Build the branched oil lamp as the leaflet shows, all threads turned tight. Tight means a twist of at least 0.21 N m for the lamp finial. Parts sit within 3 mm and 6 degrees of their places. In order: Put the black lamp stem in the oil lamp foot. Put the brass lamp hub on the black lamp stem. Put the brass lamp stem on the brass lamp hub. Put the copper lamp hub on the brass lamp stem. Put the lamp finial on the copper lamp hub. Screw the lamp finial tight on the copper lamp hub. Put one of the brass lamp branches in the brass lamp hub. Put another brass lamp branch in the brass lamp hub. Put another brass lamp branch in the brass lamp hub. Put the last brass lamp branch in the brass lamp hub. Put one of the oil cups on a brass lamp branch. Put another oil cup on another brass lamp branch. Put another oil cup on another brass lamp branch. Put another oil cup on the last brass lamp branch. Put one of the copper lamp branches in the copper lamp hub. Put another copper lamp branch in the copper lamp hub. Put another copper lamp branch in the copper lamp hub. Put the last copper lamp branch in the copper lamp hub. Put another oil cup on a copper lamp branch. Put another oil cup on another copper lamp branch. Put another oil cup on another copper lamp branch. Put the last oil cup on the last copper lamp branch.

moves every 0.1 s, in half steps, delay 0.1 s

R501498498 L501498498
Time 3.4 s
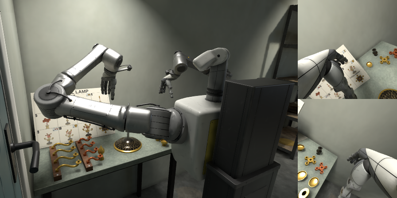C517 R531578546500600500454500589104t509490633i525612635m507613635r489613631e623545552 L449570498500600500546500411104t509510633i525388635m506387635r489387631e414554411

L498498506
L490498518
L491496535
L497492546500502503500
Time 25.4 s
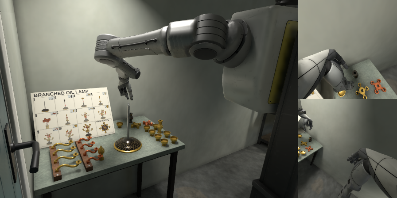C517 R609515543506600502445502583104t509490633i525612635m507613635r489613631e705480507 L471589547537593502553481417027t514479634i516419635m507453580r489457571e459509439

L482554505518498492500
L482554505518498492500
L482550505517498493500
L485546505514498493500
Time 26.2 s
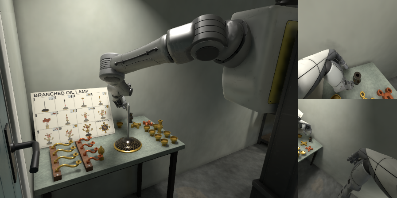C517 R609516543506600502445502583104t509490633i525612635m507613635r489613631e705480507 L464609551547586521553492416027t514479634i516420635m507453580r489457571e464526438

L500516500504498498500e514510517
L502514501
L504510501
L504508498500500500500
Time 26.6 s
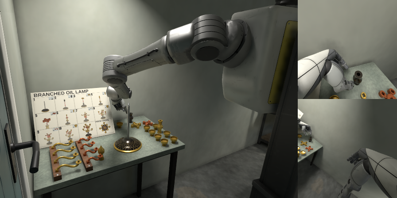C517 R609516543506600502445502583104t509490633i525612635m507613635r489613631e705480507 L463613552548585523553493416027t514479634i516420635m507453580r489457571e466528441

L505504497
hold
hold
hold
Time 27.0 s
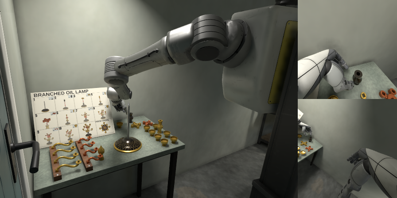C517 R609516543506600502445502583104t509490633i525612635m507613635r489613631e705480507 L464615552548585523553493416027t514479634i516420635m507453580r489457571e467529442

L503496497
hold
R504496495
hold
hold
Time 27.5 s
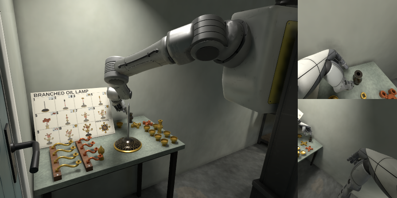C517 R610516543506600502445502583104t509490633i525612635m507613635r489613631e706480507 L464615552548585523553493416027t514479634i516420635m507453580r489457571e467529442

R500498497
hold
L505498497t500498500i500502500
L519510503t501495500i500505500
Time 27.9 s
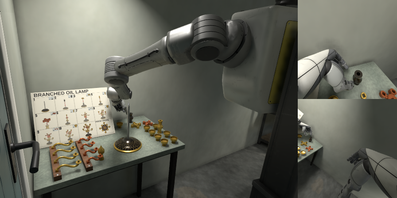C517 R610515543506600502445502583104t509490633i525612635m507613635r489613631e706480507 L464615552548585523553493416027t514479634i516420635m507453580r489457571e467529442

L533520511
L539526513t501496500i500505500
L535522512t501496500i500505500
L523514507502502501500i500505500
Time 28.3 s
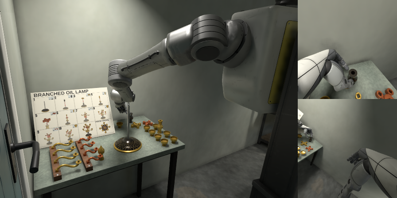C517 R610515543506600502445502583104t509490633i525612635m507613635r489613631e706480507 L470620555548585523553493416018t515474634i516425635m507453580r489457571e472533445

L514504502t501497500i500505500
L507498498t501497500i500505500
L505498497t501497500i500505500
Lt500496500i500505500
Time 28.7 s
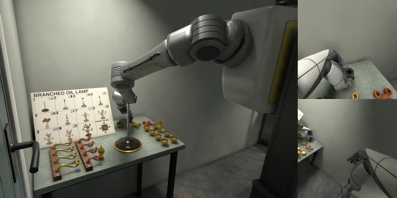C517 R610515543506600502445502583104t509490633i525612635m507613635r489613631e706480507 L471621556548585523552493415013t515470634i517430636m507453580r489457571e473534446

Li500506500
Lt501496500i500501499
Lt500498500i501505499
Lt501492498i502510497m500500497r500499498
Lt501486496i502516495r500500497
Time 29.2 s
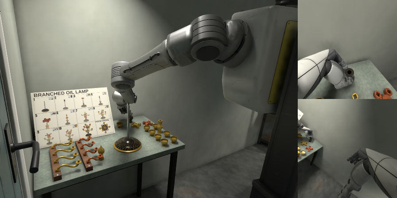C517 R610515543506600502445502583104t509490633i525612635m507613635r489613631e706480507 L471621556548585523552493415009t515468634i517433636m507453581r489457571e473534446

L504492495t501485495i502516494m500500496r500500497
L504486495t501484495i502516494m500500497r500500497
L504480495t501484496m500500497r500500497
L502474494t501484496m500500497r500500497
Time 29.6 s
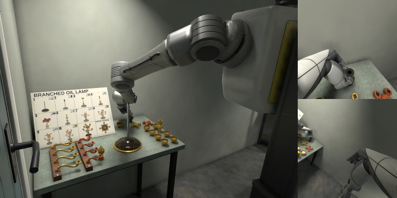C517 R610515543506600502445502583104t509490633i525612635m507613635r489613631e706480507 L471621556548585523552493415007t516467634i517435635m507453577r489457568e473534445

L502478494t501484495m500500497r500499497
L501484496t501484495m500500497r500499497
Lt501484495m500500497r500499497
Lt501484495i503516495m500500497r500499497
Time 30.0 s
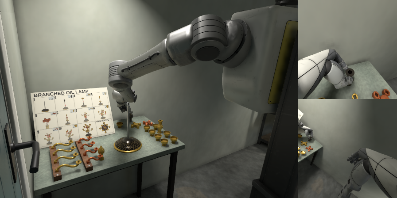C517 R610515543506600502445502583104t509490633i525612635m507613635r489613631e706480507 L471618556548585523552493415007t516467634i517435635m507453573r489456564e471533444

Lt501484495m500500497
Lt501484495m500500497r500499498
L505494494t501485495m500499497r500499499
Lt501485495
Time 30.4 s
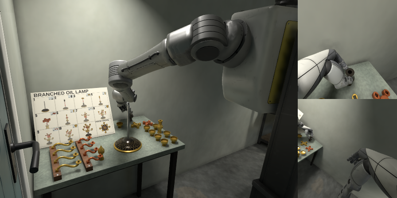C517 R610515543506600502445502583104t509490633i525612635m507613635r489613631e706480507 L471618556548585523552493415007t516467634i517434636m507452570r489455561e471533444

Lt501485495
Lt501485496r500499500
Lt501485496
Lt501485496
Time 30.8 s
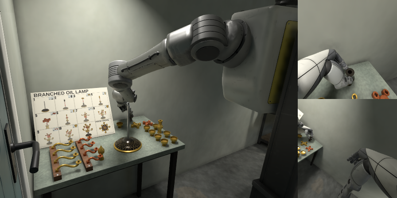C517 R610515543506600502445502583104t509490633i525612635m507613635r489613631e706480507 L471617556548585523552493415008t516467634i517434636m507451568r489454560e471533444

L505484491500502500500t501485495
L507468483501506498500t501485495
L509442465501516498500t501485495
L512418444503530500500t501485495e445420468
